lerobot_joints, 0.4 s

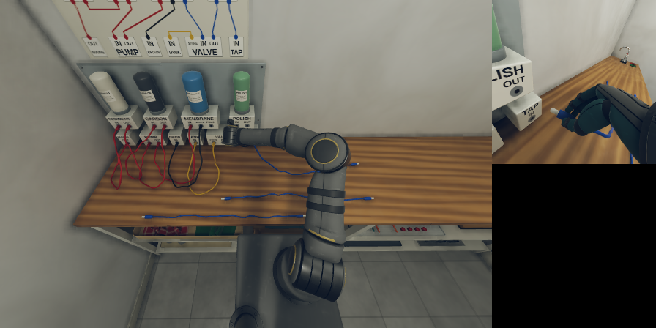R joints 18 51 65 95 83 -84 -20, 574 124 996, 52 10 -85, 22 -97 2, 9, tips 14 28 104, 20 49 105, 6 51 105. Torso joints 573. Base. Head 0 52. Camera 15 159 1538, 61 0 -79, 0 -100 0
{"j1.pos": 17.9, "j2.pos": 51.3, "j3.pos": 64.7, "j4.pos": 95.0, "j5.pos": 83.0, "j6.pos": -83.9, "j7.pos": -20.2, "grip.pos": 11, "thumb_x.pos": 14.3, "thumb_y.pos": 28.1, "thumb_z.pos": 104.0, "index_x.pos": 20.2, "index_y.pos": 48.6, "index_z.pos": 104.9, "middle_x.pos": 5.6, "middle_y.pos": 50.6, "middle_z.pos": 105.1, "t1.pos": 573.1, "forward.pos": 0.0, "left.pos": 0.0, "turn_left.pos": 0.0, "pan.pos": 0.0, "tilt.pos": 52.1}

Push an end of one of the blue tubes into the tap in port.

{"j1.pos": 8.5, "j2.pos": 61.8, "j3.pos": 57.5, "j4.pos": 82.7, "j5.pos": 82.5, "j6.pos": -88.1, "j7.pos": -12.3, "grip.pos": 0, "thumb_x.pos": 15.9, "thumb_y.pos": 41.9, "thumb_z.pos": 99.1, "index_x.pos": 18.9, "index_y.pos": 41.7, "index_z.pos": 103.2, "middle_x.pos": 5.0, "middle_y.pos": 44.2, "middle_z.pos": 102.7, "t1.pos": 572.4, "forward.pos": 0.0, "left.pos": 0.0, "turn_left.pos": 0.0, "pan.pos": -0.1, "tilt.pos": 52.1}
